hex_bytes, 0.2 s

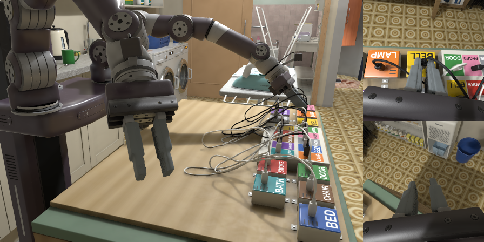R -37 194 378, 23 70 -67, -94 -1 -34, 26. L 399 291 1012, 63 71 -32, -46 0 -89, 12. Base. Camera 390, 0 32 95, 100 0 0

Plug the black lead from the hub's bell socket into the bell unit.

800800800800800800BA579781085F800800800FFF800800800
